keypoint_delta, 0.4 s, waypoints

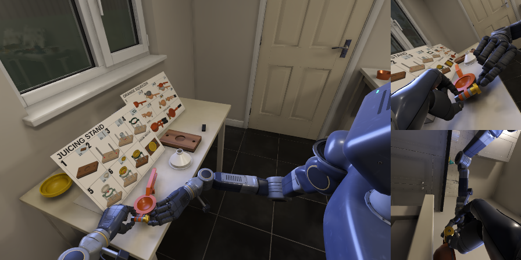R -163 621 374, -93 31 -19, 2 -46 -89, 20, tips 15 22 124, 15 72 125, 6 44 74, -10 40 66, -21 39 59. L -236 625 376, 19 86 48, -8 50 -86, 5, tips 15 -32 124, 16 -59 125, 7 -45 63, -10 -43 56, -22 -42 51. Base. Camera 671, -2 57 82, 100 3 0

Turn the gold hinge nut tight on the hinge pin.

R505499485490468538495506520t500501500i500500500m500500500r500500500l500500500 L500500500501498504500502496t503472488i506530485m500500500r500500500l500500500
